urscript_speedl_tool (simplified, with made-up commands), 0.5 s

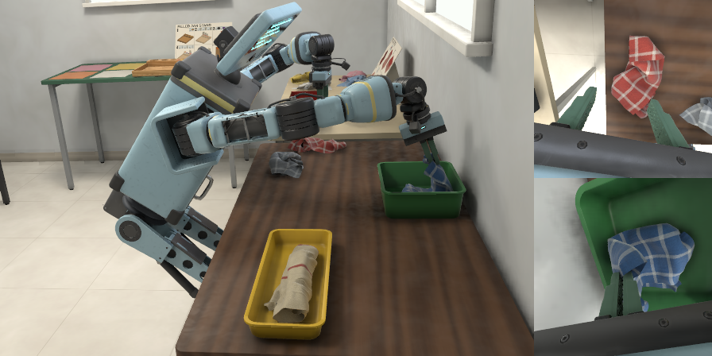R 420 522 1440, 35 94 -4, -93 35 10, 3. L 175 485 2013, 1 100 0, -30 0 -95, 70. Base. Camera 645, -2 35 93, 100 6 0

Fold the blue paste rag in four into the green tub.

right: speedl(in_tool([-0.016, 0.090, 0.040, -0.30, -0.01, 0.00]), a=5)
right: rq_move(247)
left: speedl(in_tool([0.000, 0.000, 0.000, 0.00, 0.00, 0.00]), a=5)
left: rq_move(92)
set_base([0.000, 0.000, 0.000])
